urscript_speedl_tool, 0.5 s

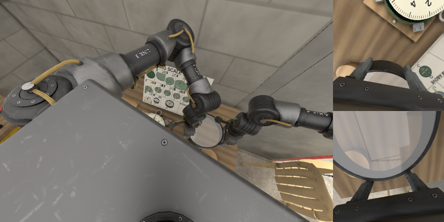R 311 612 152, 1 100 1, 37 -1 93, 80. L 110 613 194, -1 100 1, 3 -1 100, 81. Base. Head 34 63. Camera 724, 0 89 45, 100 0 0

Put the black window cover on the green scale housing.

speedl(in_tool([0.136, -0.076, 0.001, -0.01, -0.01, 0.33]), a=5) # right
rq_move(70) # right
speedl(in_tool([0.141, 0.039, 0.002, 0.00, -0.01, 0.32]), a=5) # left
rq_move(69) # left
set_base([0.000, 0.000, 0.000])
set_head([0.00, 0.00])
